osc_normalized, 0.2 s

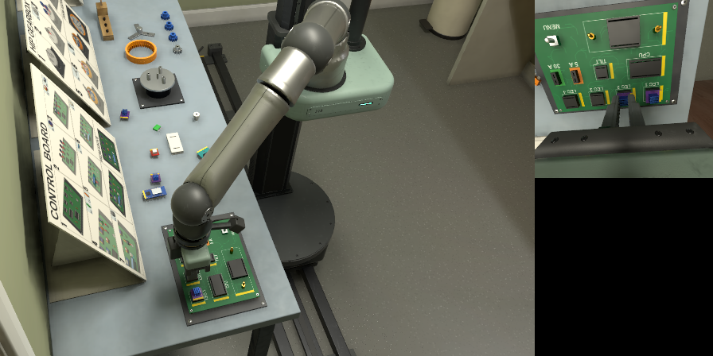R 518 -457 40, 0 0 -100, 100 -1 0, 13. Base. Camera 1128 -618 1087, -59 29 -76, 31 94 11

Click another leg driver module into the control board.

[0.000, 0.000, 0.023, 0.000, 0.000, 0.000, 1.00, 0.000, 0.000, 0.000]
